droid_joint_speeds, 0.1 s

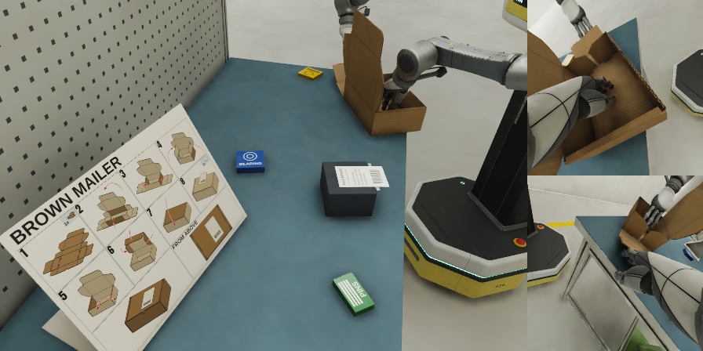R joints 47 78 -71 108 108 -44 -58, 515 -360 855, -1 -7 -100, 13 99 -7, 52, tips 26 88 116, 36 152 107, 7 161 116, -24 154 108. L joints 60 45 -73 107 78 -58 -20, 574 83 878, 2 20 -98, 0 98 20, 34, tips 26 -88 116, 33 -133 123, 7 -143 129, -22 -135 124. Torso joints 782. Base. Camera 1214 1032 1540, -19 -75 -63, -97 24 0

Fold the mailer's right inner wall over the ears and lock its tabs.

[0.05, -0.13, -0.03, 0.24, -0.30, 0.10, 0.42, 0.49, 0.000, 0.000, 0.000, 0.009, 0.016, -0.003, 0.000, 0.000, 0.000, 0.000, 0.000, 0.000, 0.00, 0.00, 0.00, 0.00, 0.00, 0.00, 0.00, 0.68, 0.000, 0.000, 0.000, 0.000, 0.000, 0.000, 0.000, 0.000, 0.000, 0.000, 0.000, 0.000, 0.000, 0.000, 0.000, 0.00]
